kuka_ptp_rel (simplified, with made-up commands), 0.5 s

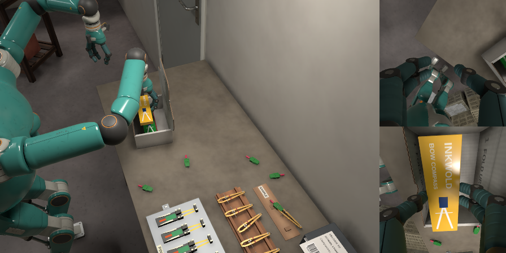R joints 115 32 -65 74 89 -100 74, 554 12 111, 0 0 -100, 99 -12 0, 45, tips 0 -30 145, 12 31 146, -12 31 147. L joints 123 89 -74 113 -69 98 1, 448 274 199, 0 0 -100, 60 -80 0, 36, tips 0 27 145, 12 -26 146, -12 -26 146. Torso joints 382. Base. Camera 403 -938 986, 24 65 -72, 94 -35 -1

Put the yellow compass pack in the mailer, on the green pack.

R: PTP_REL {A1 -5.01, A2 -1.41, A3 -1.85, A4 -1.07, A5 -4.12, A6 4.49, A7 -1.57}
R: GRIP(29.5)
